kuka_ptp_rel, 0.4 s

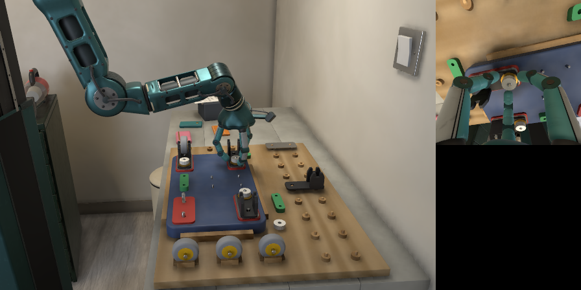R joints -17 10 91 25 -70 139, 464 163 877, 1 0 -100, -56 -83 0, 38, tips 0 -27 152, 23 13 153, -24 14 153. Torso joints 788. Base. Camera 497 -789 1323, -8 91 -40, 100 8 -1

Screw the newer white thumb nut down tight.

PTP_REL {A1 0.33, A2 0.60, A3 -0.76, A4 1.42, A5 -1.52, A6 -2.54}
GRIP(35.3)
SET_thumb({thumb_x 0.0, thumb_y 2.0, thumb_z 0.2})
SET_index({index_x -2.5, index_y -1.4, index_z 0.0})
SET_middle({middle_x 2.7, middle_y -1.3, middle_z 0.0})
